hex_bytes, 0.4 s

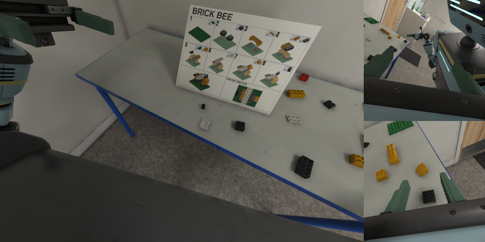R 616 356 -58, 56 54 62, 74 1 -67, 57. L -155 91 215, 91 7 -41, -37 -33 -87, 110. Base. Camera 452, 0 84 54, 100 0 0

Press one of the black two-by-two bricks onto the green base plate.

7DF7F77FC7F87F18097A8800800800800800800000800800800
